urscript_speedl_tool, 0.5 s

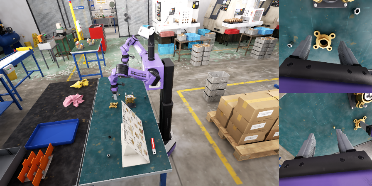R -176 650 1470, 0 100 0, -17 0 -99, 55. L -288 861 1248, 2 100 0, -6 0 -100, 70. Base. Camera 982, -3 55 83, 100 6 0

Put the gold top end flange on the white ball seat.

speedl(in_tool([0.000, 0.000, 0.000, 0.00, 0.00, 0.00]), a=5) # right
rq_move(105) # right
speedl(in_tool([-0.065, 0.004, 0.063, 0.00, 0.00, -0.03]), a=5) # left
rq_move(65) # left
set_base([0.000, 0.000, 0.000])
